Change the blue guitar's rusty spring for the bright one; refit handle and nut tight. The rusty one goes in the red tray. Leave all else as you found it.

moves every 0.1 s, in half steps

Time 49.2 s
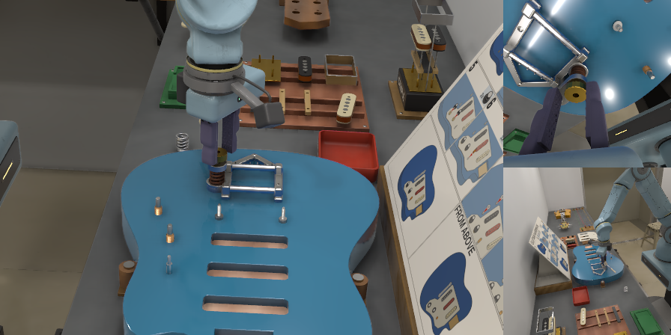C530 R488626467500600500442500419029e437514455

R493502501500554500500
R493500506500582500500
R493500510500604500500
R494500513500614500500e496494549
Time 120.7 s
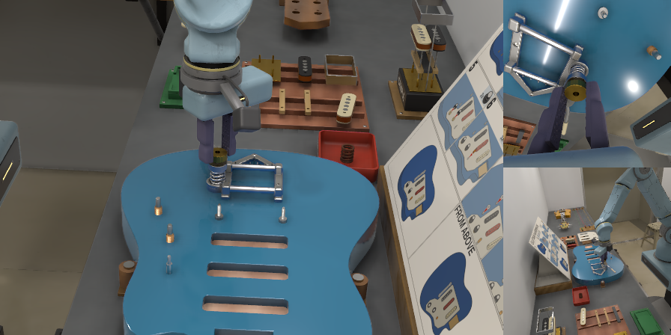C530 R487626468500600500417500444022e436513459

R498500510500614500500
R500500511499616502500
R502500510499616502500
R504500511497616501500
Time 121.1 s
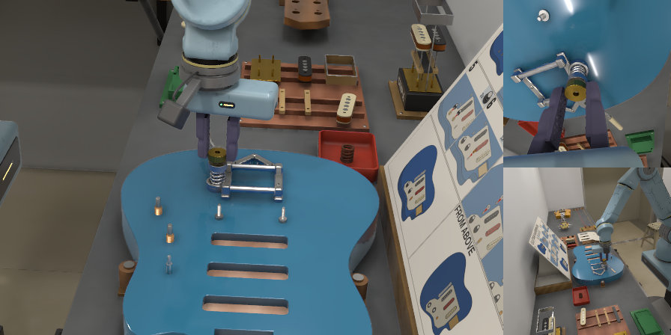C530 R487626471500600500404500527022e436512467

R507500509497616501500
R508500508500616500500e504504545
R510500507500616500500
R511500505499614502500
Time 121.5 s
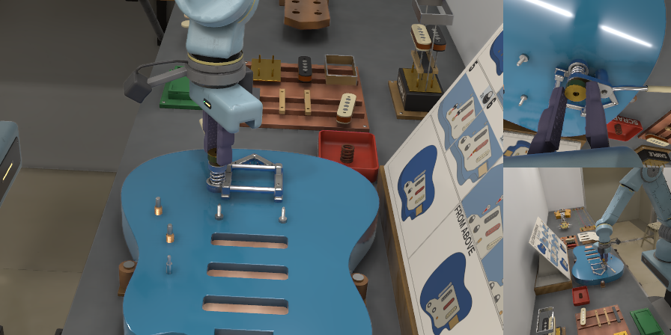C530 R489626473500600500459500591022e436513477

R513500501499616502500
R511500500498616499500
R510500498498616499500
R511500496499616502500
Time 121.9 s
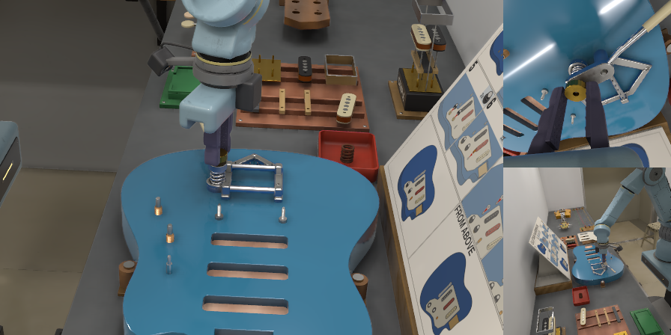C530 R491626472500600500545500589022e438515485

R509500493499616502500
R508500492498614499500
R504500491498614499500
R502500490500616500500
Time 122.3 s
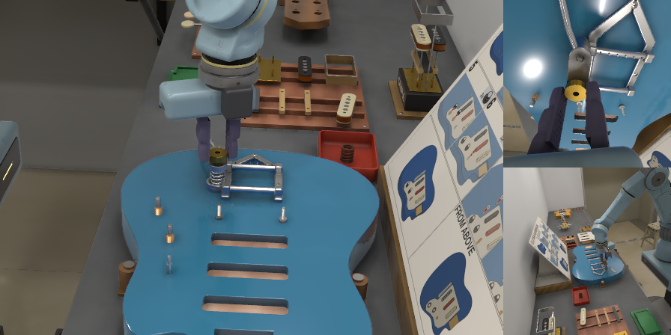C530 R493626471500600500598500522022e439518494

R499500491500614500500e508522551
R498500490500616500500
R495500491500616500500
R494500493500614500500
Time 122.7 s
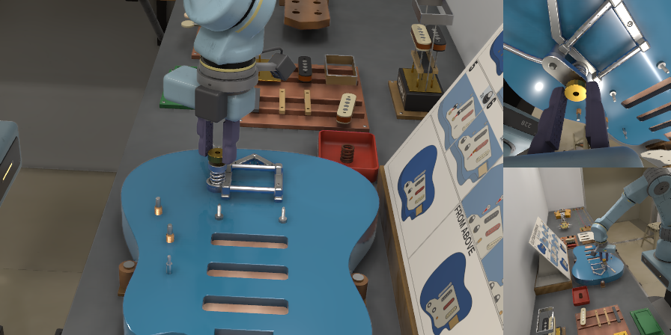C530 R492626468500600500579500439022e441523505

R492500494500616500500
R491500496500616500500
R489500500500616500500
R491500501500612500500
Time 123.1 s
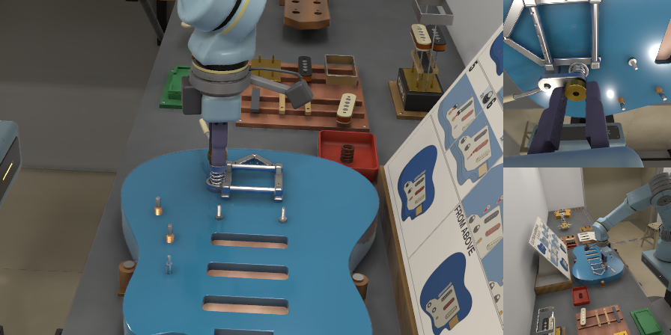C530 R490626467500600500504500400022e442531517

R492498503500594500500
R495498502498568499510
R497498501500536500506
R499500502
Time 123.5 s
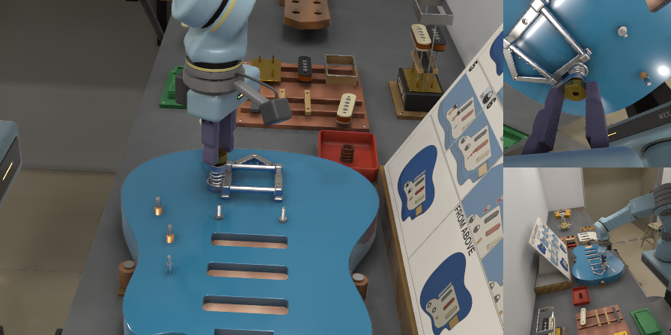C530 R488626467501600500453500412032e443537524

hold
hold
hold
R501504498499474502500
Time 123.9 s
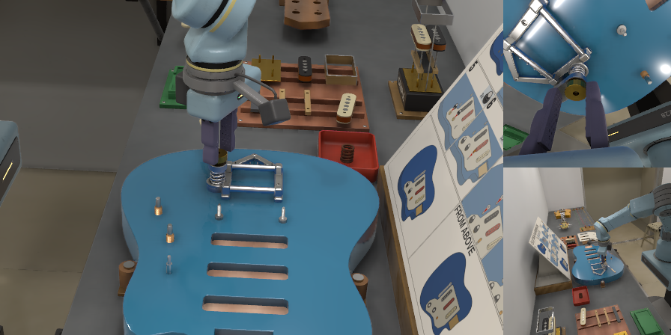C530 R489626467500600500454500411029e443537524

R504504495499444502500
R508504497502416501500
R510502498502394501500
R511500500500384500500
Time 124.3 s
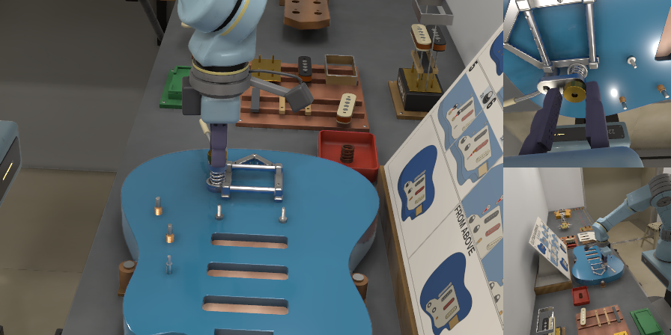C530 R490627467500600500520500402029e443530516

R514500504500384500500
R512500507502384501500
R509500508502386501500
R508498512500384500500
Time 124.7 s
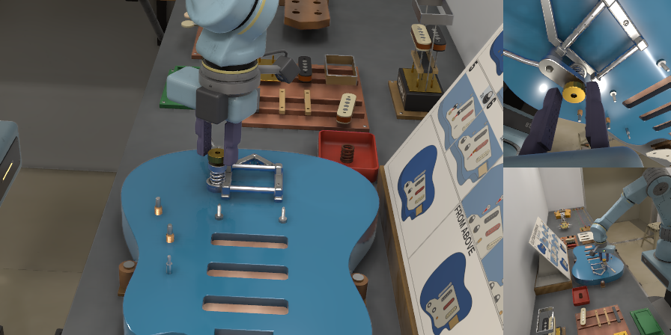C530 R493627469500600500589500454029e442523503

R505498513500384500500
R501500513502386501500
R499500513502384501500
R494500513500384500500
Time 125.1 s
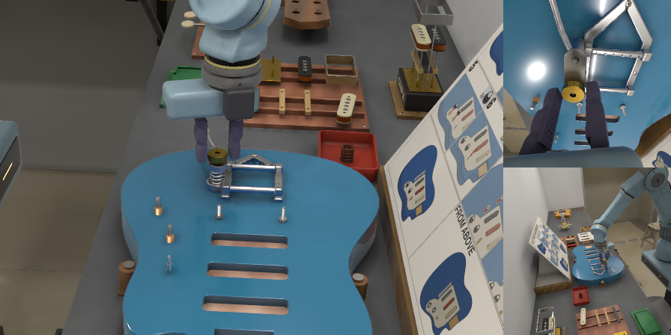C530 R493626471500600500592500539029e440518493

R493500512500384500500
R492500509500386500500
R491500507500384500500
R487500505502386501500e492490468
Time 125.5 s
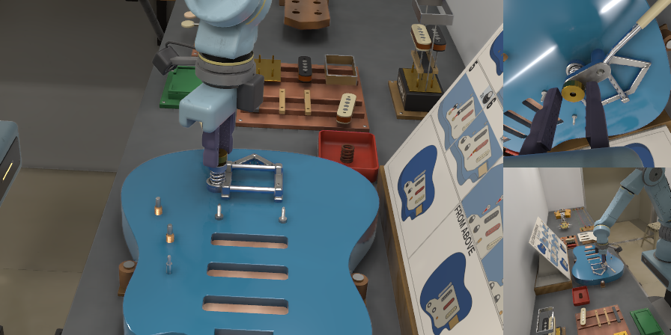C530 R491626473500600500529500596029e438515484

R486500503502384501500
R486500498500384500500
R486500496501384498500
R487500494500386500500
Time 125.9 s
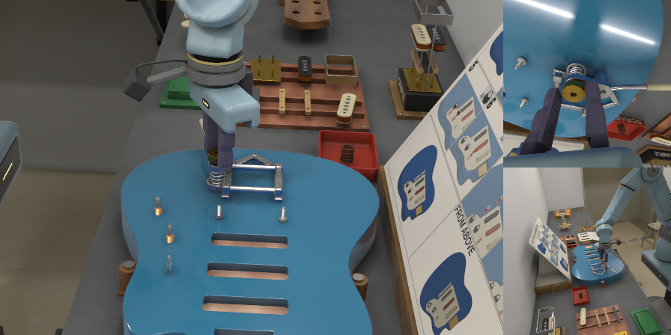C530 R488627473500600500444500583029e436513476

R489500491500386500500
R494498489502386501500
R495498487502384501500
R497500486501386498500
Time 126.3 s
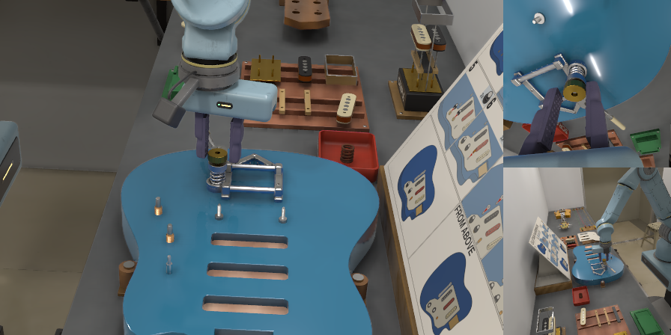C530 R487626470500600500401500510029e436512467

R499500487501384498500
R504500486502384501500
R507500488502388501500
R508502492500410500500e504506476
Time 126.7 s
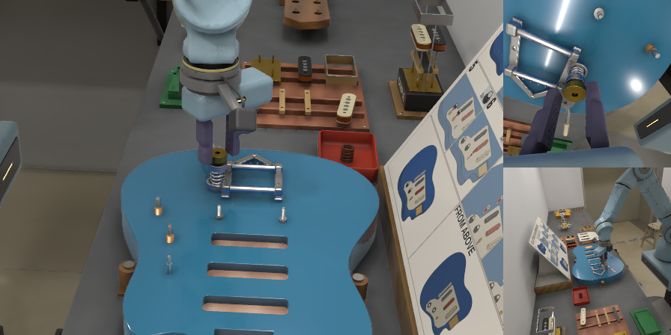C530 R488626468500600500427500432029e436513458

R507500499500434500485
R504500502500464500500
R503500499
hold
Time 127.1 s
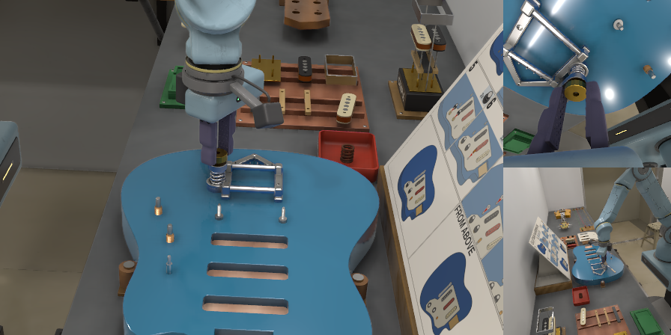C530 R488627468500600500444500417022e436514456

hold
hold
hold
hold
R499500502500526500500
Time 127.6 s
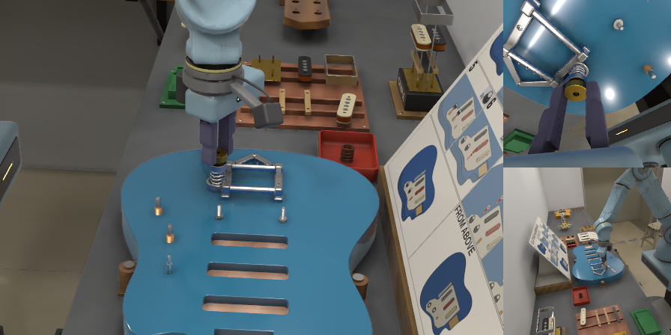C530 R488626468500600500442500419022e436514456

R497500503500554500500
R496500505500582500500
R496500509500606500500
R498500510500616500500
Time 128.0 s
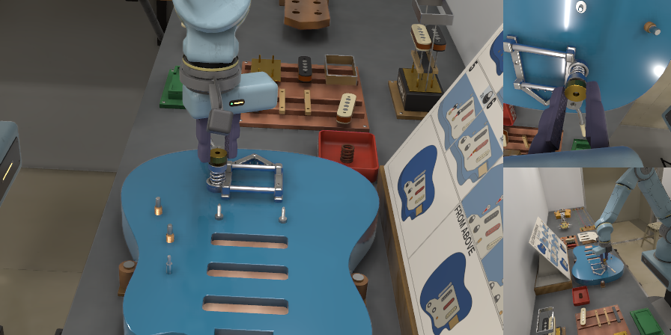C530 R487626469500600500404500473022e436513461

R500500511498616499500
R502500510497614501500
R504500511499616502500
R507500509500616500500
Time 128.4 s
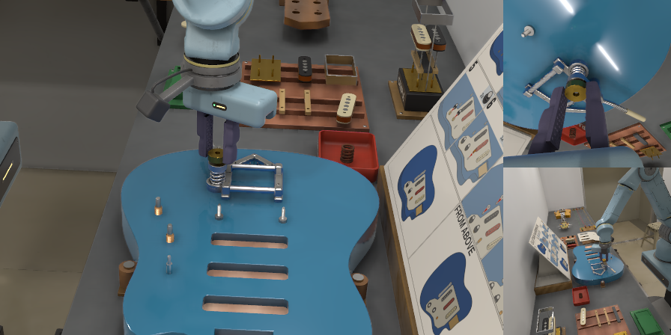C530 R488626472500600500418500557022e436513470

R508500508500614500500
R510500507499616502500
R511500505497616501500e507508549
R512500503497616501500e507508549
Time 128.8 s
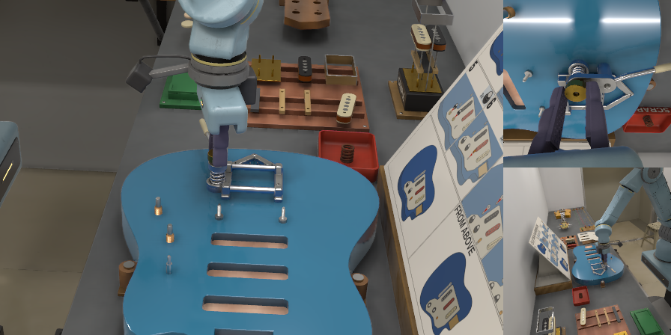C530 R490627473500600500491500600022e437514479

R511500500500616500500e508510543
R510500498500616500500
R511500496498616499500
R509500495498616499500
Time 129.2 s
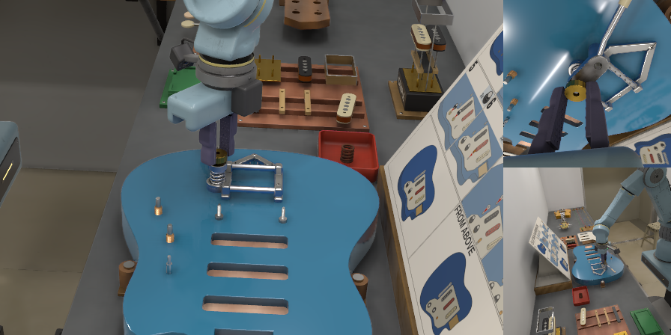C530 R492627472500600500571500570022e438516488

R508500492500616500500
R506500492500616500500
R504500491500616500500
R499500491500616500500
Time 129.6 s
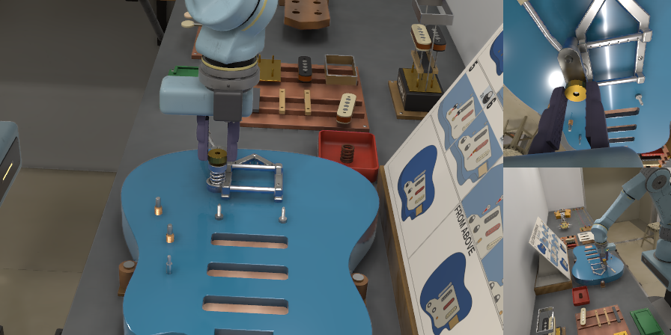C530 R493627470500600500600500490022e440519496

R497500492500618500500
R495500491500618500500
R494500493500616500500
R493500495500616500500
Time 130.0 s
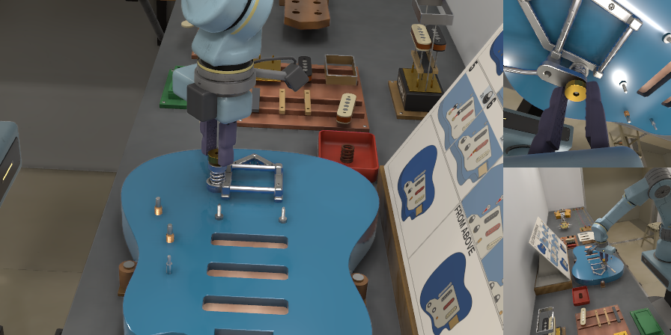C530 R491627468500600500555500417022e441524507

R491500496500614500500e508540562
R489500500500616500500e509546565
R491500501500612500500
R492498503498594499500
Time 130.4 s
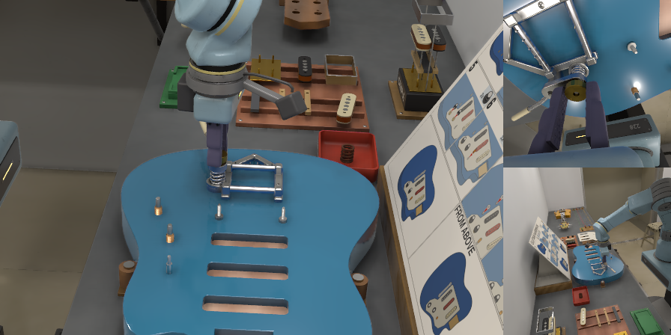C530 R489627467500600501475501403022e443534520

R495498502498568499510
R497498501500538500506
hold
R499502502
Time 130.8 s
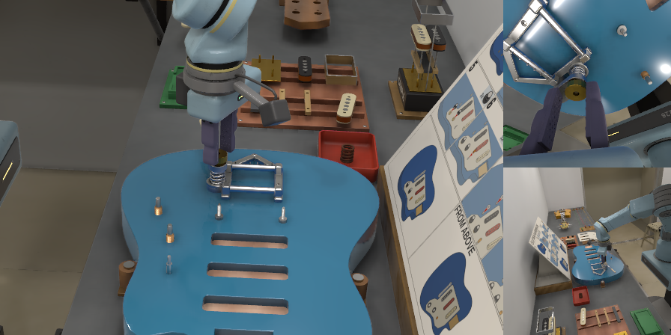C530 R489626468501600500452500412028e444538525

hold
hold
R501504498500474500500
R503504497500446500500
R506504496501418503500
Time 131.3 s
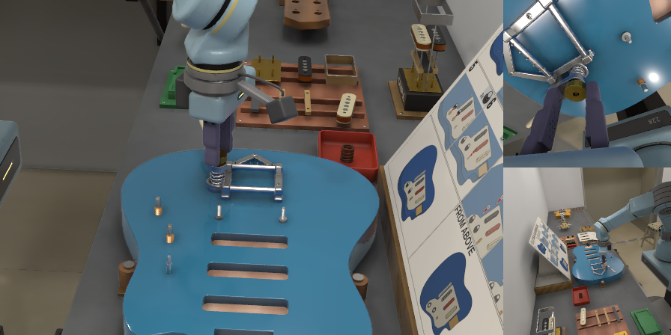C530 R489626467501600500470500405028e443535522

R510504498501396503500
R513502501502388501500
R514498504500388500500
R512498507500386500500
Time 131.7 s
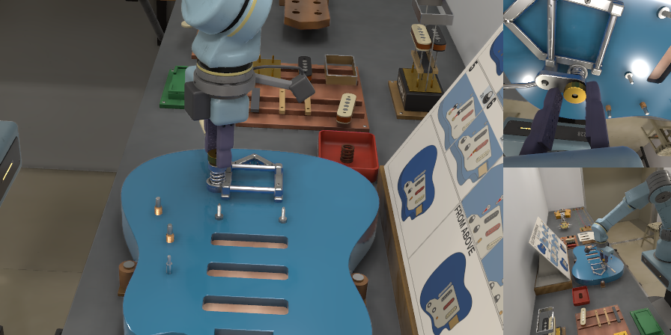C530 R492627467500600500549500413028e442527510

R509500508502388501500
R507500509502386501500
R505500513500386500500
R503500514500386500500
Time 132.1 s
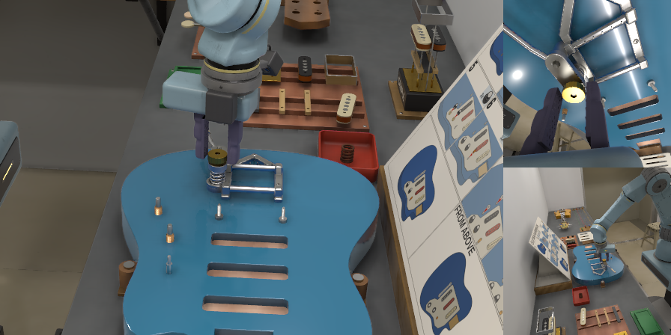C530 R493627470500600500598500481028e441521499

R499500513502388501500
R495500511502386501500
R493500512500388500500
R491500511500388500500
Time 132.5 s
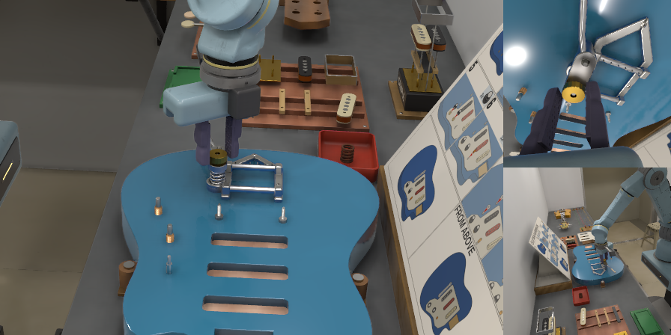C530 R493627472500600500579500562028e439517490

R490500509500386500500
R488500503500388500500
R488500503502386501500
R487500501502386501500
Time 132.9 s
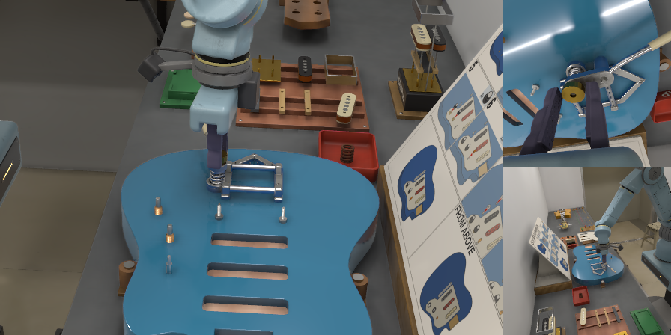C530 R490627474500600500504500600028e438514481

R488500497501386498500
R487498494501386498500e490492467
R489498491500388500500
R491500490500386500500
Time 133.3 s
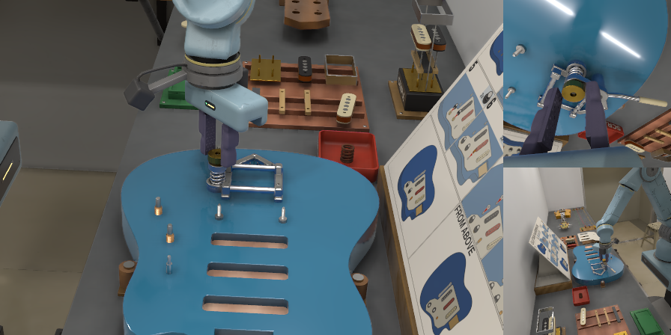C530 R488627473500600500426500568028e436513473

R492500488502386501500
R497500488502388501500
R499500487500390500500
R502500490501410498500
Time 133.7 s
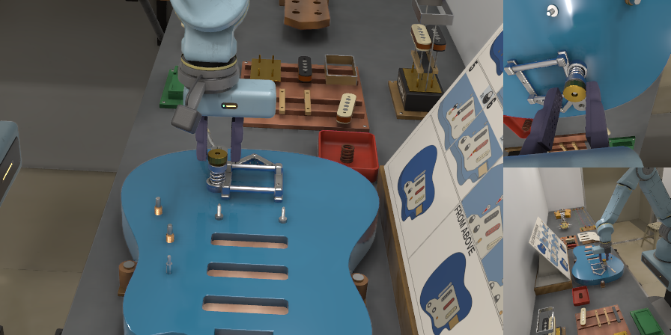C530 R487627470500600500401500489028e436513464

R505500493501434498485
R503500497500466500500
hold
hold
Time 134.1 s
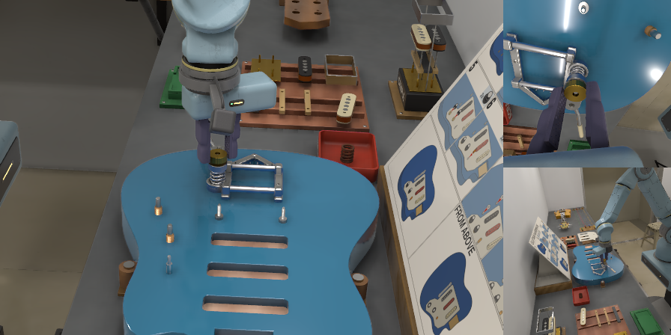C530 R487627469500600500409500459023e436513461

R502500501500500500500
hold
hold
hold
R499500502500524500500
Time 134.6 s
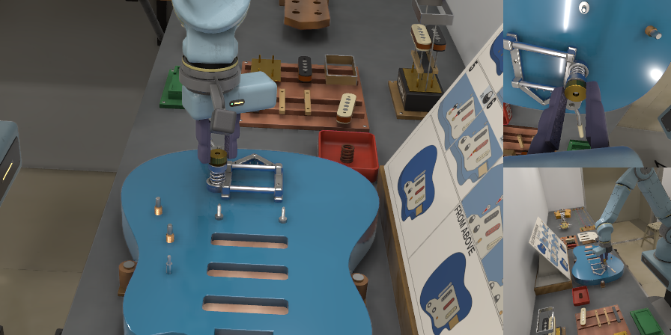C530 R487627469500600500409500459022e436513461

R500500504500552500500
R499500508500580500500
R501502509500600500500
R502502510500610500500
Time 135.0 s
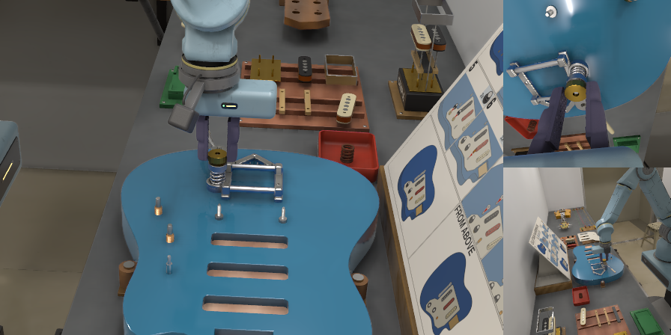C530 R487627470500600500401500514022e436513466

R504502511499614502500
R507502509499614502500e504504547
R508502508499612502500e506504546
R508502506500610500500
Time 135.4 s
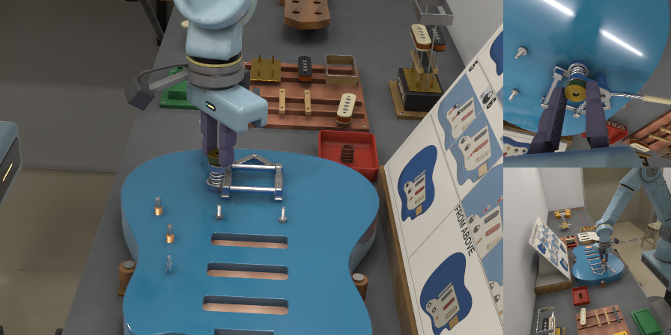C530 R488627472500600500445500584022e437513475

R511502505500612500500
R510502502499614502500
R511500500499612502500
R510500498499612502500
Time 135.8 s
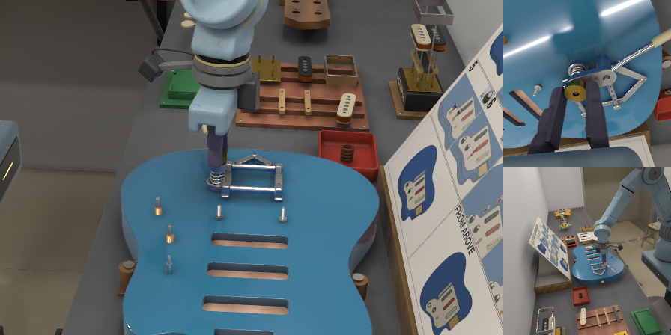C530 R491627473500600500527500596022e438515483

R509500495500614500500
R507500494498612499500
R507500494497612501500
R503500493499610502500
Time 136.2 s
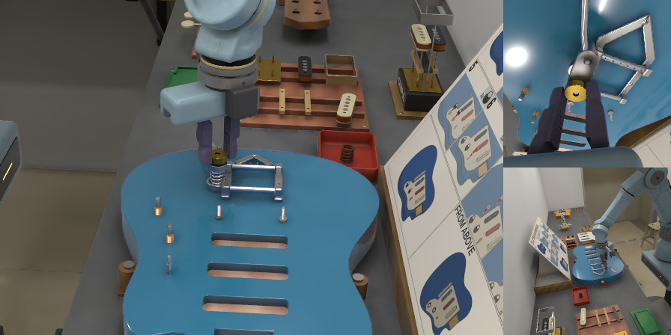C530 R492627471500600500591500542022e439517492

R501500492500612500500e508520547
R499500491500612500500
R497500492500612500500
R496500494500612500500
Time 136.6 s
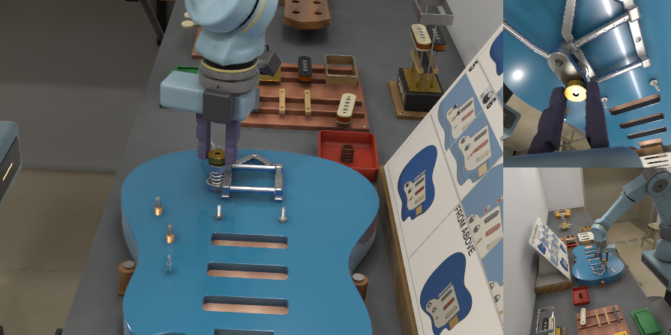C530 R492627469500600500592500460022e441522502

R494500493500612500500
R493500495500608500500
R489500495500604500500
R490500498500594500500
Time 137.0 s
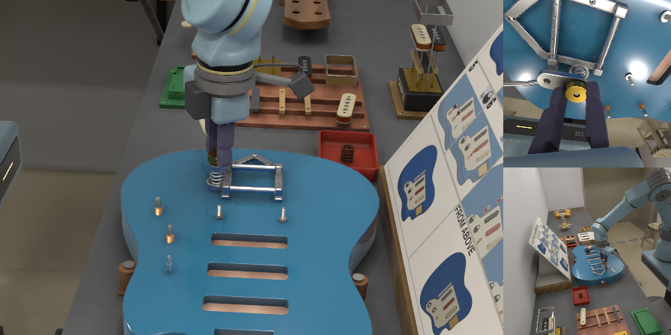C530 R491627468500600500535500406022e442528512

R491500501500582500500
R491502501500576500500
R490502502500572500500
R492502503499570502500
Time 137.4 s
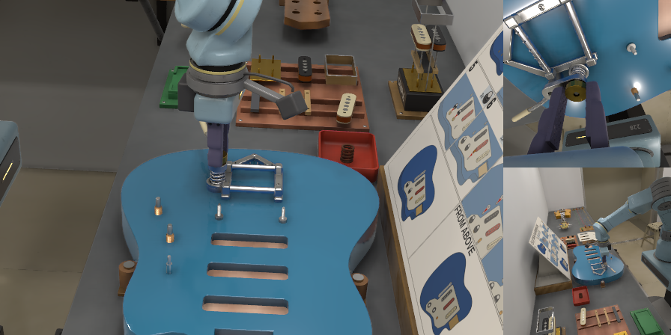C530 R489627467501600500477500403022e443534520

R494502504499570502500
R494502504500564500500
R496502505500552500500
R498502504500528500500
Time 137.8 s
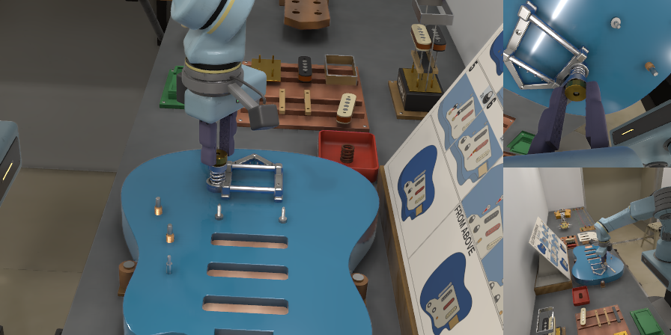C530 R488627468500600500436500423022e444540527

R499502502500510500500
hold
hold
R499502502500500500510
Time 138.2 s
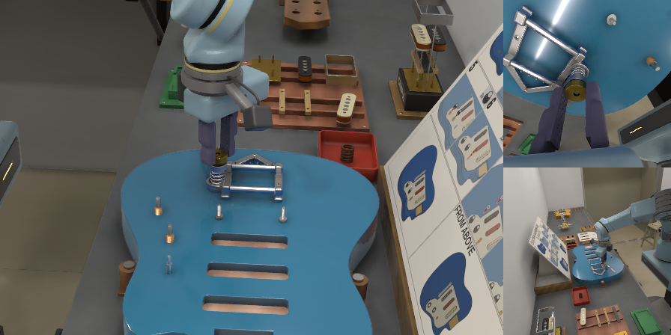C530 R488627468501600500433500426022e444541528

R499502502500500500508
hold
hold
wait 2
R500492500
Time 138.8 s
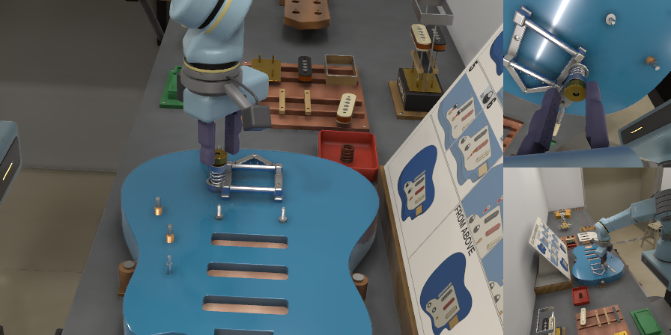C530 R488627468501600500432500427030e444541528

R499476497
R499452497
R498432499500498500530
R498424499
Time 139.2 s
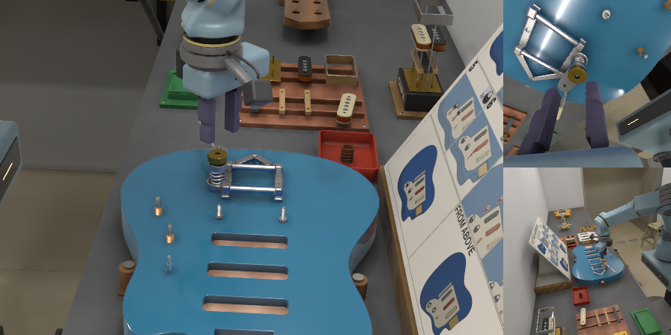C530 R488617468501600500433500426031e439535527

R500426500
R500444500
R500464500
R501484498
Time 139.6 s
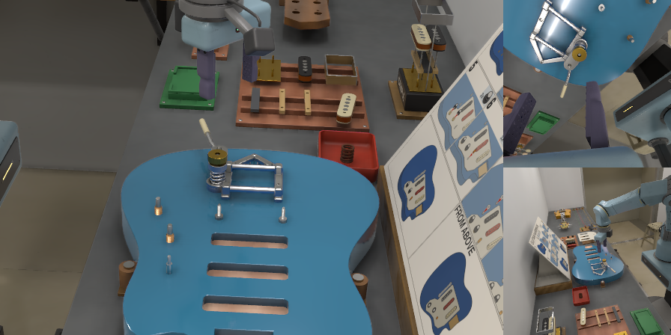C530 R487604468501600500433500426060e433529525

hold
R500500500
hold
hold
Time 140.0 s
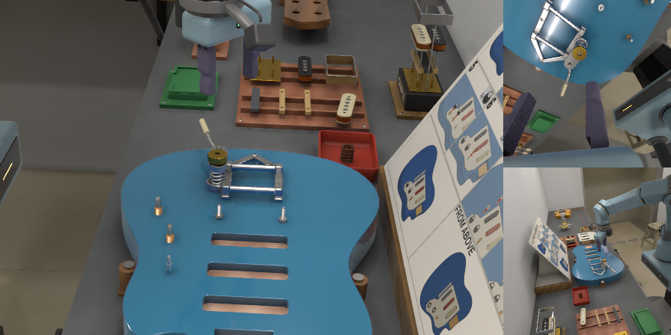C530 R487604468501600500433500426060e433529524

hold
hold
hold
hold
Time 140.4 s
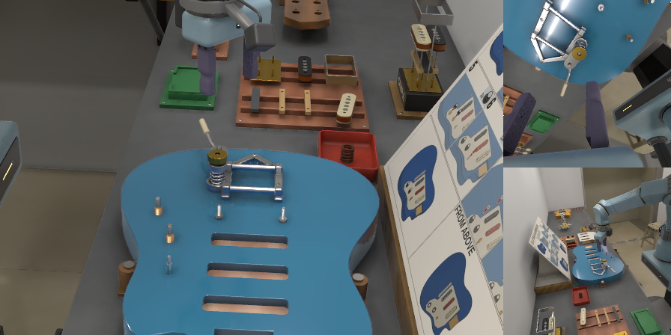C530 R487604468501600500433500426060e433529524

done
